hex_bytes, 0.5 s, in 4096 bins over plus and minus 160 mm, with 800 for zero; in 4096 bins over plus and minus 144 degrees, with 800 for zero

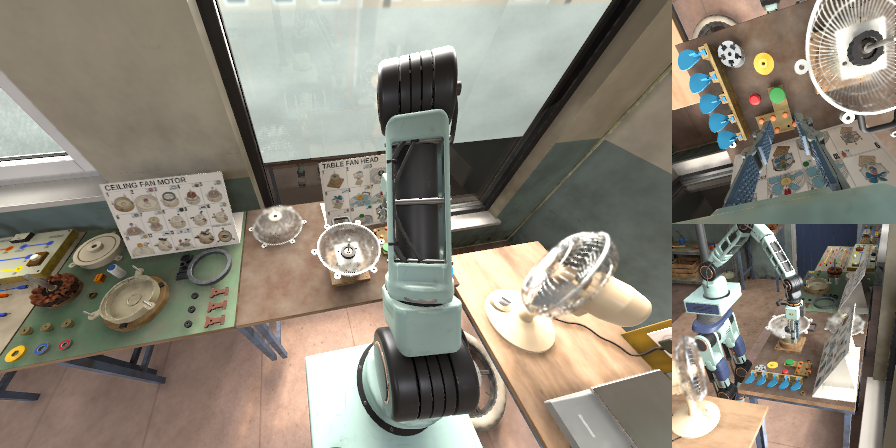R 198 613 569, 0 100 -1, -98 0 -18, 39. Base. Camera 789, 0 75 66, 100 0 0

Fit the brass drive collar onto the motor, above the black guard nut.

53F235AB2803803800B7D800800800
